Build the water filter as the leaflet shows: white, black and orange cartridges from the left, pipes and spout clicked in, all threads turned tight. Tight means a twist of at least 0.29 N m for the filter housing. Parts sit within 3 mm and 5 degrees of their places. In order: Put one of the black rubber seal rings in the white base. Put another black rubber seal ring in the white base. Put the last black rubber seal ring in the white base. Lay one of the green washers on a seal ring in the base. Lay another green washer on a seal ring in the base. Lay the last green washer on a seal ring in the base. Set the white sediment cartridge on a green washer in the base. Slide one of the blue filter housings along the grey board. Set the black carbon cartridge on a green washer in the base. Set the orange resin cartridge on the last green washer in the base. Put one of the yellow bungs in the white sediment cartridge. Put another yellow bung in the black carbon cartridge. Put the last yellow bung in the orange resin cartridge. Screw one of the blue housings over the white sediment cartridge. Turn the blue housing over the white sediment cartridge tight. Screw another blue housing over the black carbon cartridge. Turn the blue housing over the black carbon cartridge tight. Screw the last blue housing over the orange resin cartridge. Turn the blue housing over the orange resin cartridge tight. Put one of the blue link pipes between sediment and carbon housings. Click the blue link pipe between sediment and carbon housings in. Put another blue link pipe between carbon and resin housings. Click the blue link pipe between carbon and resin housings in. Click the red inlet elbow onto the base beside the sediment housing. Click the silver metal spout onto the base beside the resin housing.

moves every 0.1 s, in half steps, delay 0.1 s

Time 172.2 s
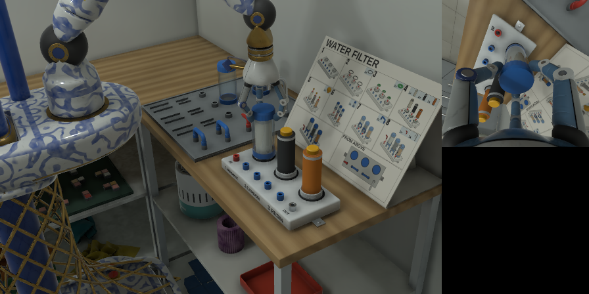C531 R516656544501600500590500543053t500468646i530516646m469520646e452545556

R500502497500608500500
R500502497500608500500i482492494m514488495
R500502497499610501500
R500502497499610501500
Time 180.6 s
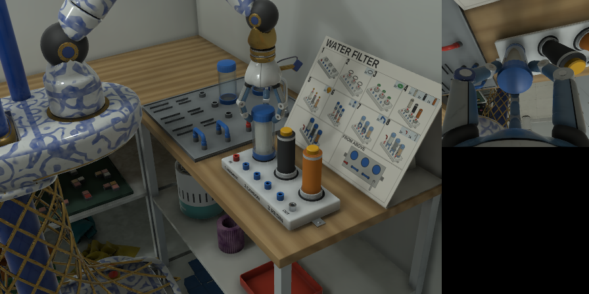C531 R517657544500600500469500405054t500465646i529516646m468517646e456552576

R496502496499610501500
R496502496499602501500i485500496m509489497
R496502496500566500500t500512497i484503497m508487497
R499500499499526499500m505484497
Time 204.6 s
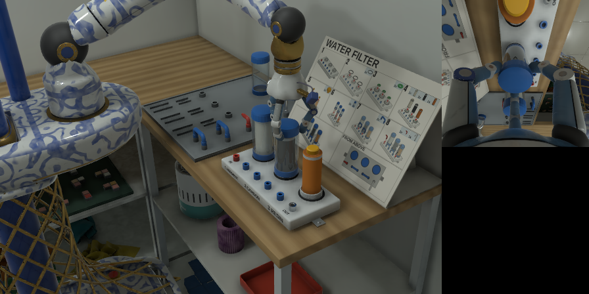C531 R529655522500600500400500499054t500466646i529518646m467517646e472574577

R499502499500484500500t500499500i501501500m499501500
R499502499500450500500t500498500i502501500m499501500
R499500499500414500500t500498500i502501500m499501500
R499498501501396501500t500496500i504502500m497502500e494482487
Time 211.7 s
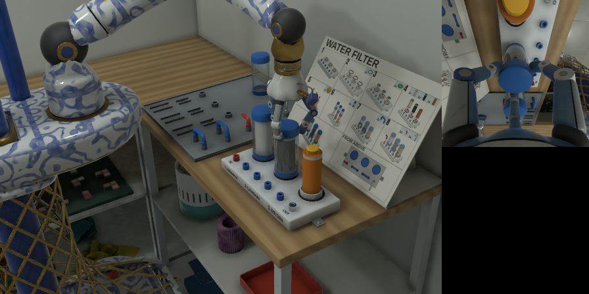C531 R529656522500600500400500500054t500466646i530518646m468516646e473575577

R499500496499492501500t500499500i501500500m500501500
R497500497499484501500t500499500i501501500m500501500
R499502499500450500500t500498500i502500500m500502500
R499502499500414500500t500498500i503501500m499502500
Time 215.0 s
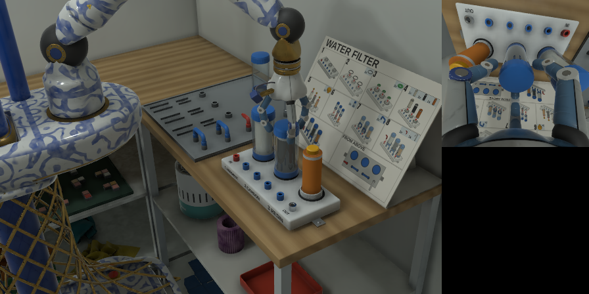C531 R529656522500600499490501599066t500459647i535521647m464520647e462555547

Rt500506500i495497500m504497500
Rt500506500i499499500m504497500
Rt500506500m501500500
Rt500503499i495497499m503498499
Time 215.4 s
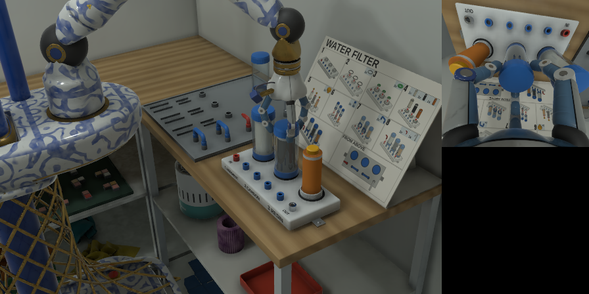C531 R529656522500600499490501600056t500466647i532518647m468518647e462555547

Rt500506498i489494497m509495498
Rt500510496i484491495m514492495
Rt500511496m515492495
R500500500500508500500
R500500500500544500500e508504517
R500500500500584500500i484492495
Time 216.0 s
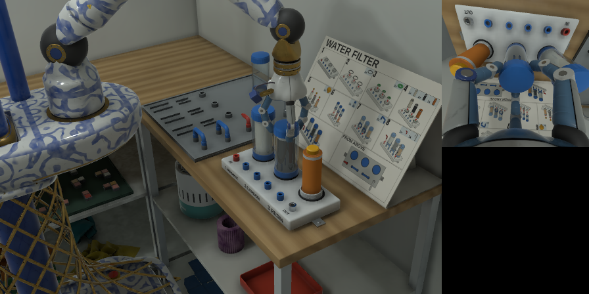C531 R529656522500600500497500600053t500467646i531518647m469518646e462555547

R500500500500604500500i485493495m513492496
R500500500500608500500
R500500500500608500500
R500500500500608500500
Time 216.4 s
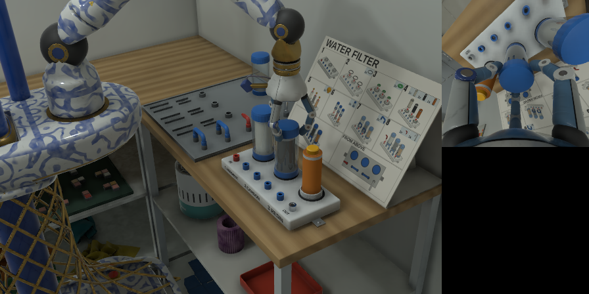C531 R529656522500600500566500575053t500467646i531517647m470518646e464556552

R500500500500608500500
R500500500499606501500e511514533
R501500499499606501500
R503500500500608500500i484494495
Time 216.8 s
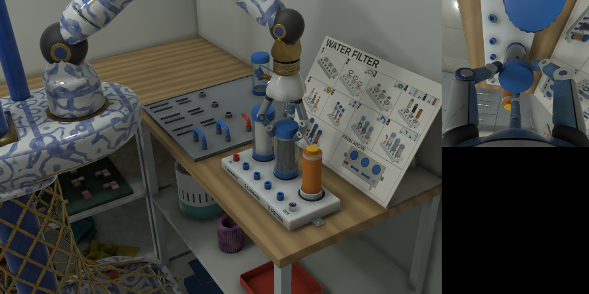C531 R529656522500600500600500505053t500467646i531517647m470518646e465559558

R501500499499608499500
R501500499499608499500
R501500499500608500500
R502502496500608500500e513522526
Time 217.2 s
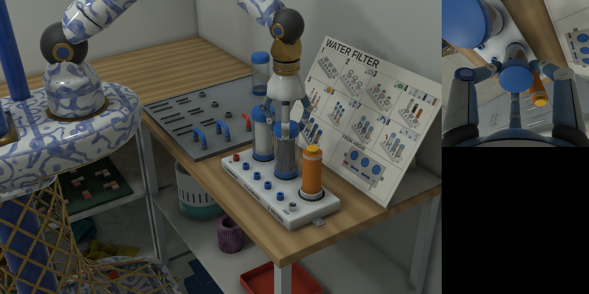C531 R529656522500600500573500431053t500466646i531517646m469517646e467561564

R502502496499606501500
R500500497499606501500
R502502496499608499500
R502502496499608499500
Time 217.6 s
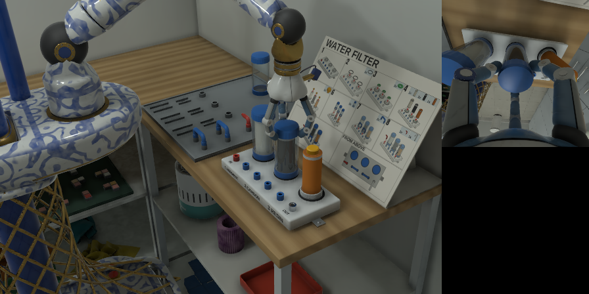C531 R529656523500600500502500400053t500466646i531517646m469517646e469566569

R500502494500608500500e510526523
R500502494500608500500
R499502496499608501500
R499502496499608501500
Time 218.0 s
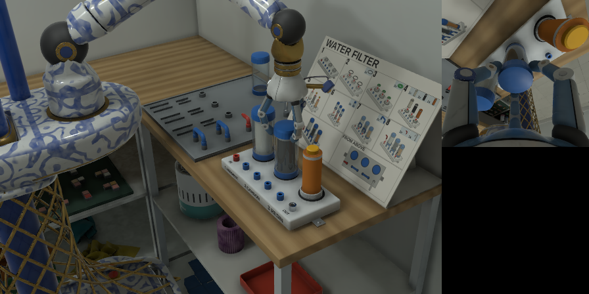C531 R529656522500600500429500429053t500466646i530517646m469517646e471570574

R499502496497608500500i484497496
R497502494497602500500i482502496m510486496e506522516
R497500497500564500500i483505497m507480496
R500502500500526500500i485506497m504476496
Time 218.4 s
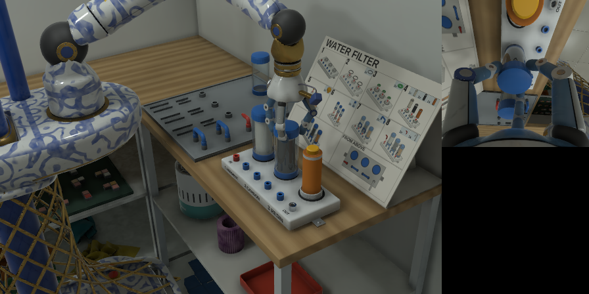C531 R529656521500600499400500495052t500466646i529512646m475528646e473575577

Ri488503498m503475496
Ri491500498
Rt500510497i494500498m505483497
R503500503t500503499i498500499m502495499
Rt500499500i501500500m499500500
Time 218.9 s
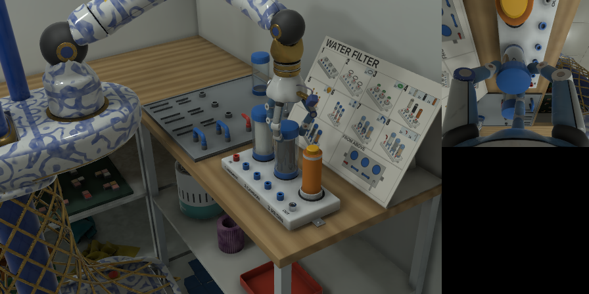C531 R529656521500600499400500499053t500465647i526517646m476528645e473575577

R501498501t500499500i501500500m498500500
Rt500498500i501501500m497499500
Rt500497500i501501500m497500500
Rt500494500i506504500m493500501
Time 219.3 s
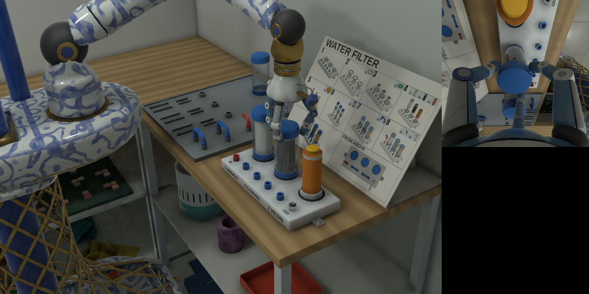C531 R529656522500600499400500500057t500463647i528518646m474530645e473575577

Rt500494500i509505500m489498501
Ri508504500m490495501
Ri505502500m493494500
R500498500t500498500i503500500
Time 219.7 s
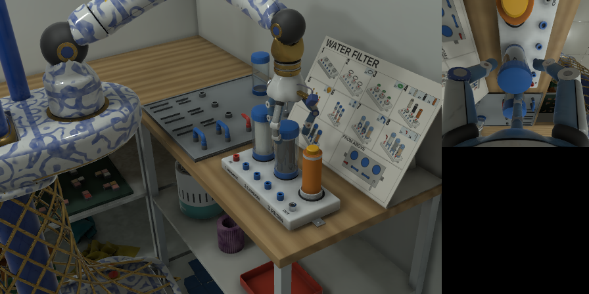C531 R529656522500600499400500500071t500457647i536522646m464526646e473575577

R500476500
R501450501500496500500m499499500
R499434514500480500500
R498430528501460501500e478466512
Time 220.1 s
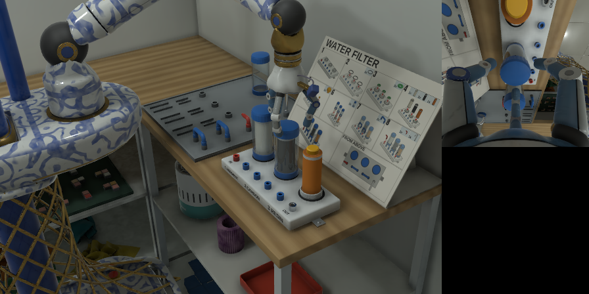C531 R529649522500600499400500497072t500456647i538522646m462523646e472573577

R495452558501446501500
R497484589500440500500
R494500604500438500500
R494504607501438501500
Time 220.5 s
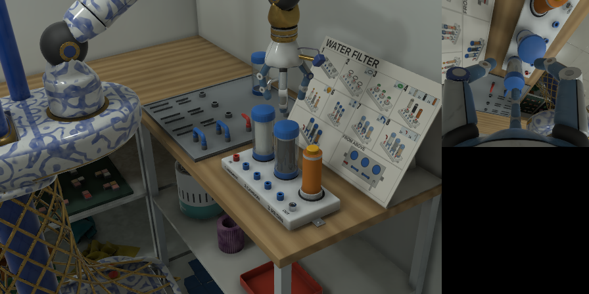C531 R529641537501600500409501458072t500455647i538522646m462523646e465565583

R494506607501440501500
R495506609500440503500e466492546
R494506610500440500500e466494543
R494506610500440500500
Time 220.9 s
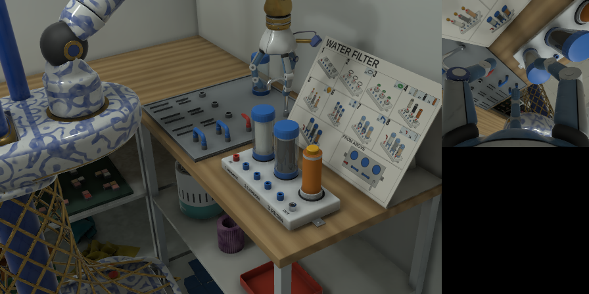C531 R527642560500600499437499422072t500455647i538522646m462523646e457561593

R493506609501440501500
R495506609501440501500
R495506609501442501500
R493506609501440501500
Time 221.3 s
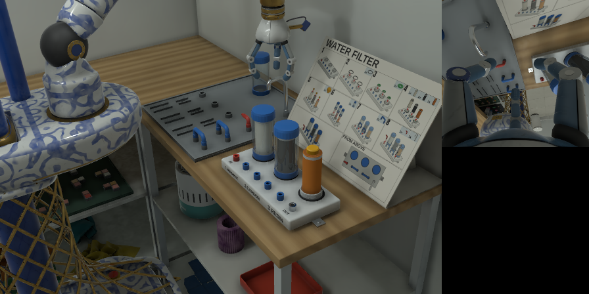C531 R526644584500600499477499403072t500455647i538522646m462523646e451560601

R493506609503440500500
R494506607501440499500e487512528
R495506609501440499500e490518528
R495506609501440501500e496520522
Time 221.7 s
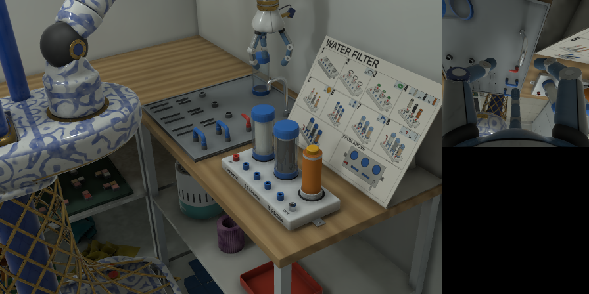C531 R525645607500600499522499403072t500455647i538522646m462523646e447562606

R494506607501440501500e500522521
R494508607503440500500e503526521
R494508607503442500500e506534519
R496506606503442500500
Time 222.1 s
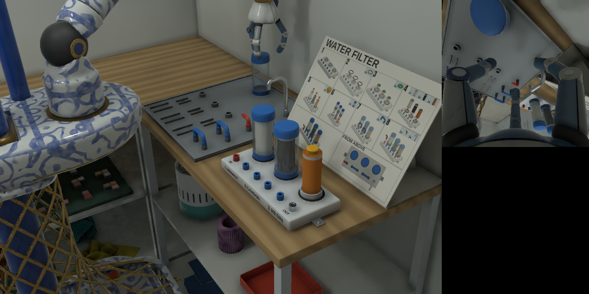C531 R524647631500600499563500422073t500455647i538522646m462523646e447567612

R495508593503444500500
R495510575503450500500
R499514550503470500500
R498518528
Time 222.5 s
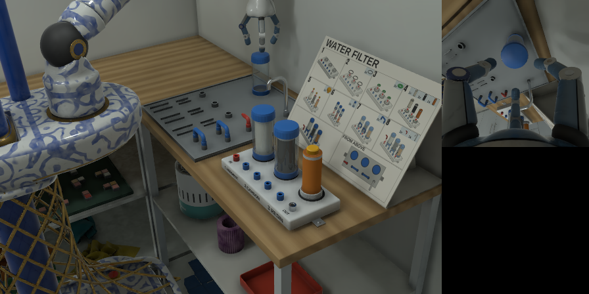C531 R523649649500600499588500452073t500455647i538522646m462523646e450576615

R499514511
hold
hold
hold
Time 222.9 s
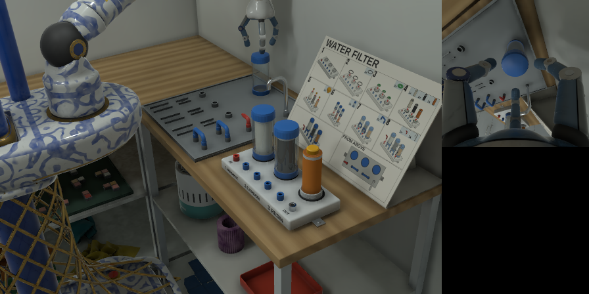C531 R523651652500600500588500453073t500455647i538522646m462523646e451579616

R500500500
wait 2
R500516500499500499500
R499534501
R499542501
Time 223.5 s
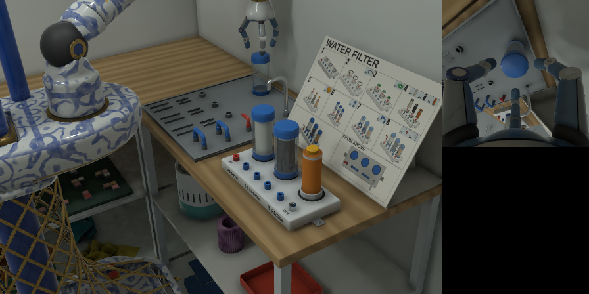C531 R523653652500600500588500453073t500455647i538522646m462523646e451579616

R500540500
R500532500
R499522499
R499512499
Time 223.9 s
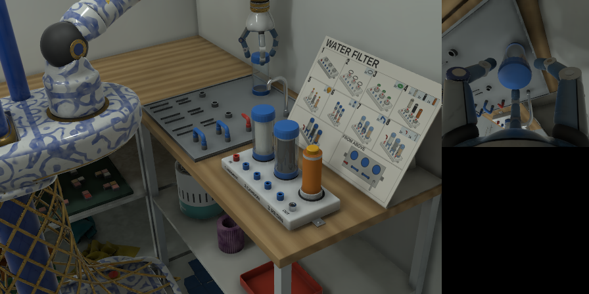C531 R522661652500600499588500453073t500455647i538522646m462523646e451582617

hold
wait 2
Rt500505500i496498500m504497500
hold
Rt500505500
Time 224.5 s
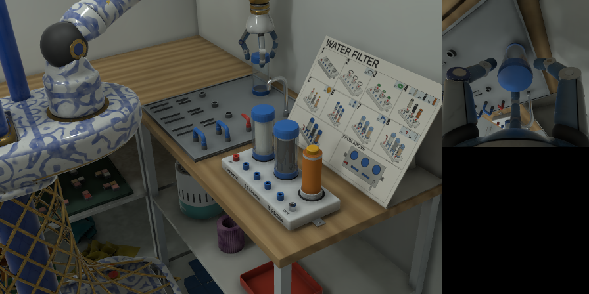C531 R522662652500600500588500453069t500458647i537521646m463522646e451583617

Rt500505500i496498500m504498500
Rt500505500m504498500
Rt500505500i496498500m504498500
Rt500505500i496498500m504498500
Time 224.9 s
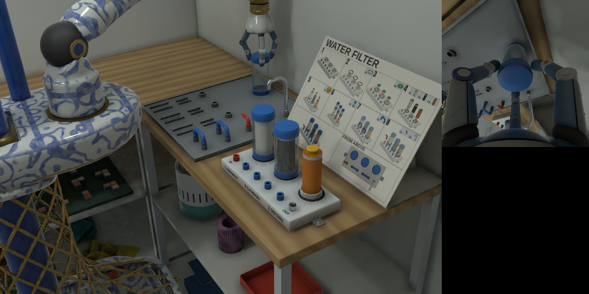C531 R522662652500600500588500453059t500464647i533519646m468519646e451583617

Rt500501500m504498500
Rt500504499i496497499m504497499
Rt500510497i489493497m512493496
Rt500516495i482489494m518489493
Rt500516495i481489493m519489493
R500484497500496500500
R502458490500490500500
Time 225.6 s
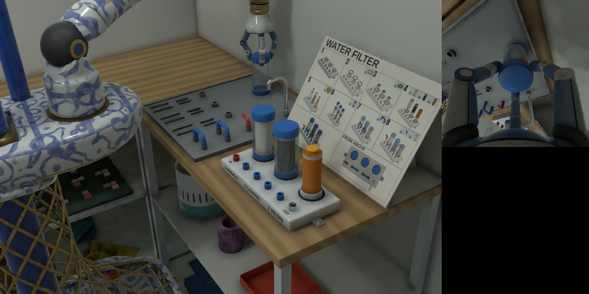C531 R522662652500600500588500453053t500466646i531518646m470517646e451583617

R504432478500478500500
R505410463500464500500
R506404449500454500500
R508406440500450500500e490442468
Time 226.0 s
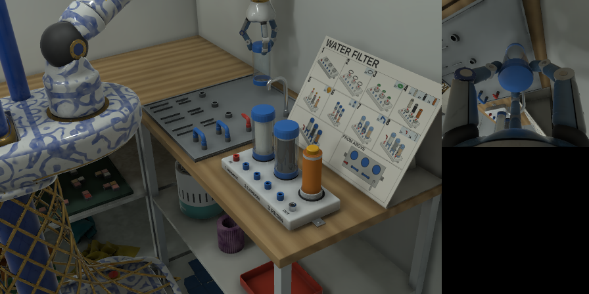C531 R523649647501600500595499468053t500466646i531518646m470517646e450574614

R510416427499450501500
R512430414499448501500
R512444403499446501500
R511456396499446501500
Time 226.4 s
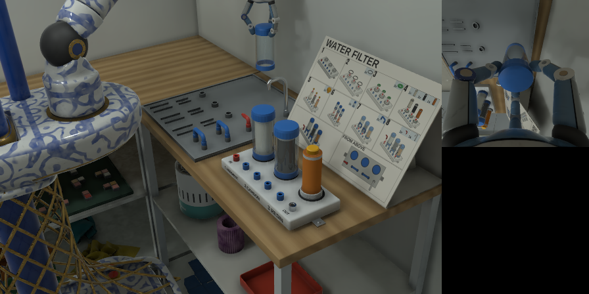C531 R525632632501600500600499505053t500466646i531518646m470517646e448562606

R513464394500448500500
R514468393500450500500
R513470392499450501500
R513472392497452500500
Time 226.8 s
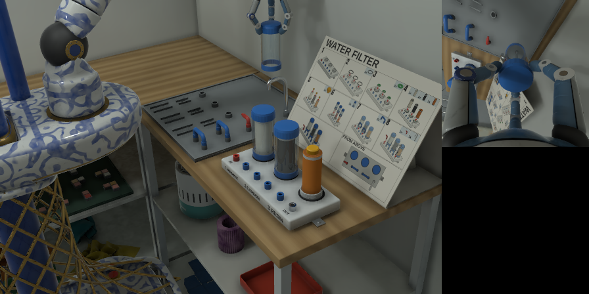C531 R528623609501600501590499543053t500466646i531518646m470517646e448552594

R513472392497452500500
R514474390499450501500e510488454
R514476390500450500500e512492454
R514480390500450500500
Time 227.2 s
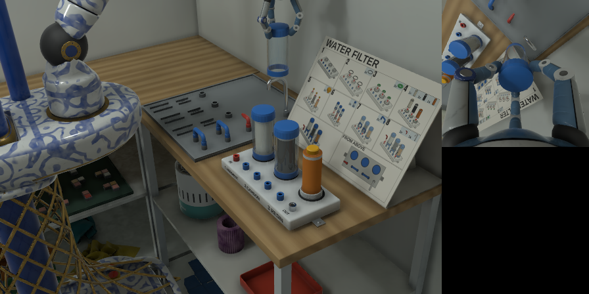C531 R530618586500600500569500573053t500466646i531518646m470517646e450548583

R512484390499452501500
R513490389497452500500
R514496390499450499500
R515500387500450500500
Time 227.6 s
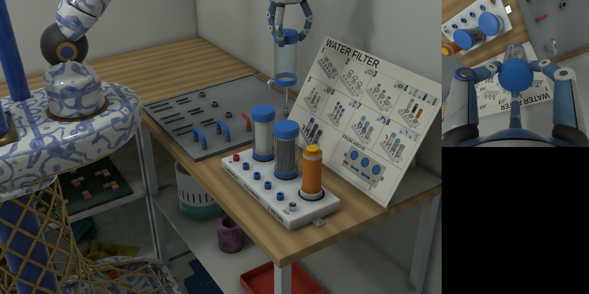C531 R533615562500600500538500592053t500466646i531518646m470517646e453547571

R513502389500452500500
R513504389500452500500
R513504389499450499500
R515504387499450499500
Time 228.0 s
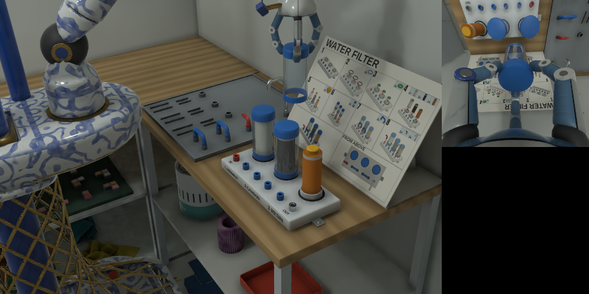C531 R536615538500600500502500600053t500466646i531518646m470517646e458550559

R513504389499448499500
R513506389500444500500
R513510397501448499500
R512518411500462497500
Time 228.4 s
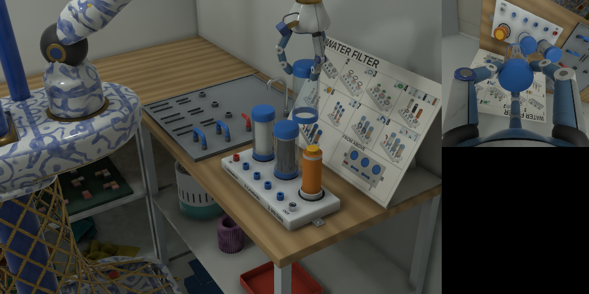C531 R539616514499600500463500593053t500466646i531518646m470517646e464559544

R506522438499476499500
R502526469499486499500
R502522490499494499500
R500510500
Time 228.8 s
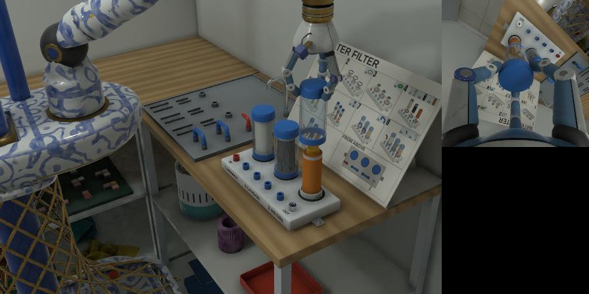C531 R541621500500600500444500583053t500466646i531518646m470517646e468567534

R501502501
hold
hold
hold
R500514500
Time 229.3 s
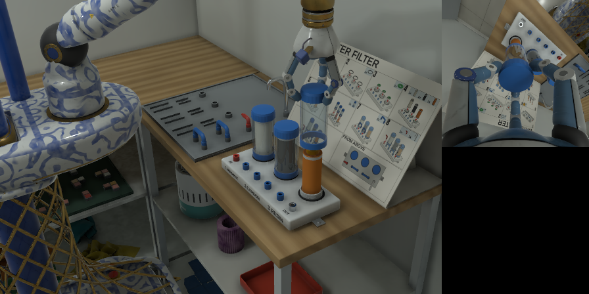C531 R541622500500600500444501583053t500466646i531518646m470517646e468567534

R500532500
R500540500e507504510
R500544500e508504512
R500556500500500500500
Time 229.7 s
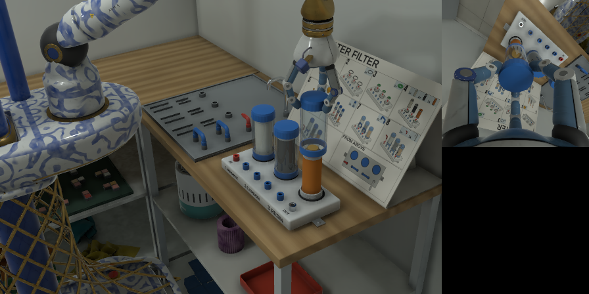C531 R541628500500600500444500583053t500466646i531518646m470517646e468568535

R500568500i481490493
R500570500
R500564500
R499548499
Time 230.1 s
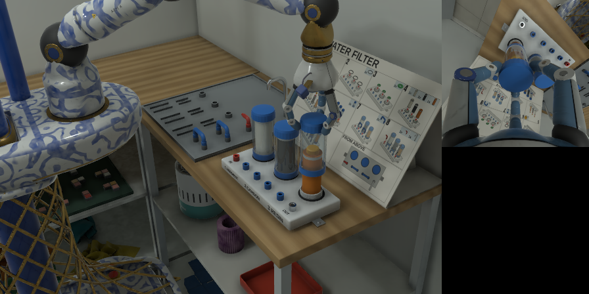C531 R541642500500600500444500583053t500466646i530518646m470517646e470569536

R499530499
R499514501
hold
R500498500
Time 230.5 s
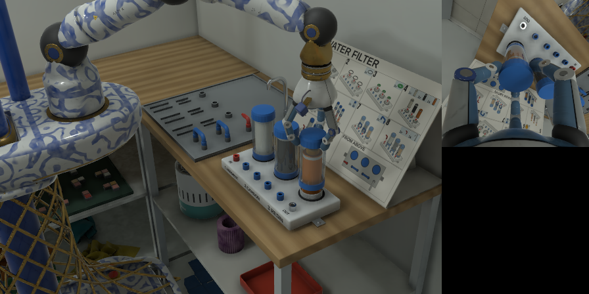C531 R541649500500600500444500583053t500466646i530518646m470517646e471571536

hold
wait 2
R499508499
R499518499
R497520500
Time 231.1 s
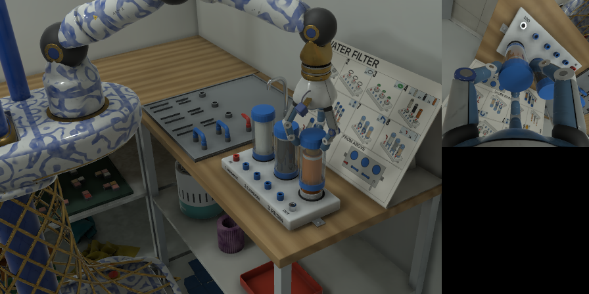C531 R541650500500600500444500583053t500466646i530518646m470517646e471571536

R499516501500506500500
R500508500500544500500
R500502500500582500500
R499500499500602500500
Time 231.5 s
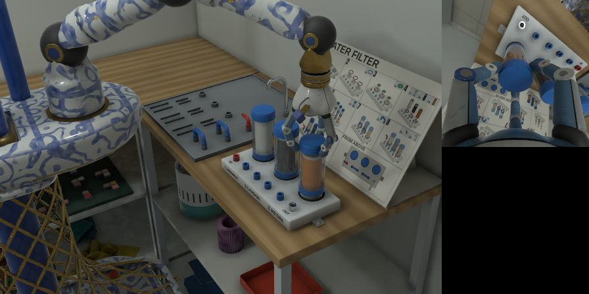C531 R541654500500600500455500589053t500467646i530518646m470518646e471572537

R499500499500606500500
R500500497500606500500
R501500499500606500500e510510520
R501500499500604500500
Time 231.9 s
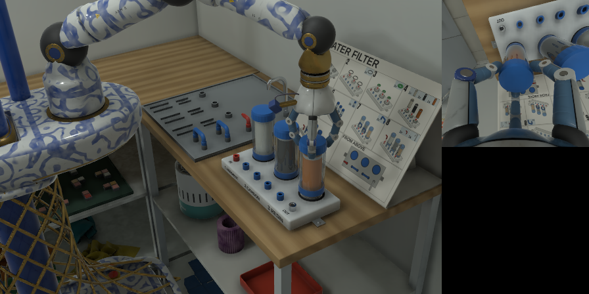C531 R541654500501600500530500595053t500467646i531518646m470518646e472573539

R501500499499604501500
R500500497500606500500
R500502497500606500500
R500502497500606500500
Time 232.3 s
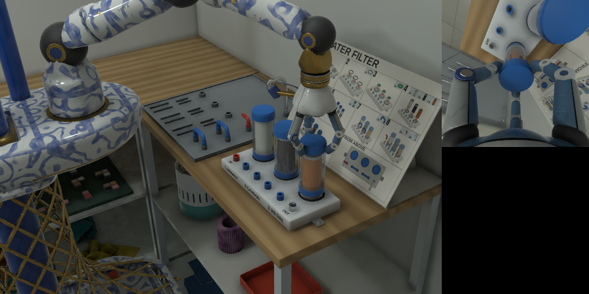C531 R541654500500600499589500546053t500467646i531517646m471518646e474575543

R500502497500604500500
R500502497500606500500e509516513
R502502496500606500500i479491493
R502502496500606500500
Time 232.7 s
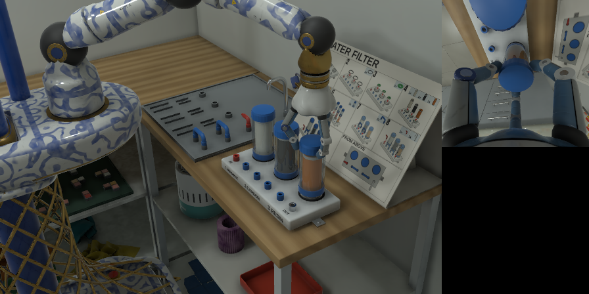C531 R541654500500600500595499470053t500467646i532517646m471518646e475577546

R500502494500606500500
R500502494500606500500
R499502496500604500500
R499502496499604501500e508516515
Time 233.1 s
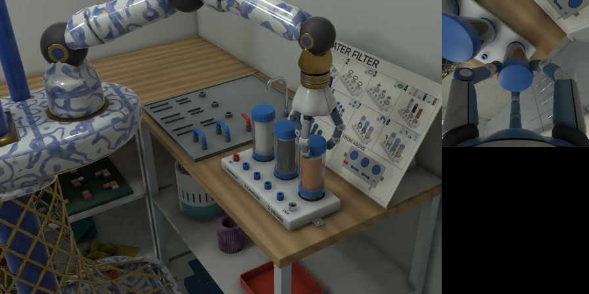C531 R541654500500600500546500411053t500465646i531516646m471517646e476579548

R499502496499606501500
R499502496500606500500i479493493m517491494
R499502496499606499500
R499502496499606501500
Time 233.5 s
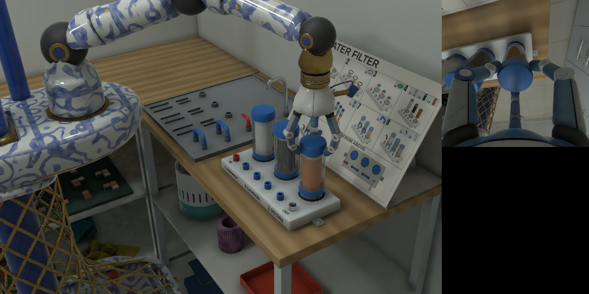C531 R541654500500600500470500405053t500465647i531516646m470516646e478582550

R497502494499606501500
R497502494500606500500e505516509
R497502494500606500500
R499502496499604501500i482492493
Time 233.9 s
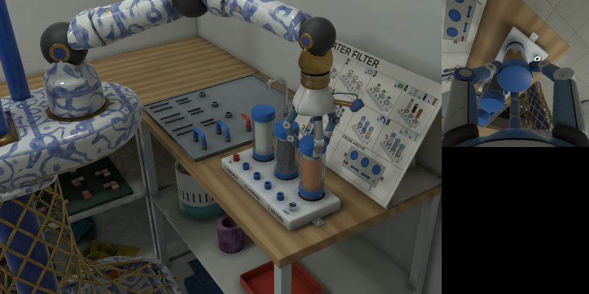C531 R541654500501600500411500454053t500465646i529517646m469516646e479584552

R499502496499598501500
R496502496500562500500i483491494m520492493
R496502496500522500500
hold
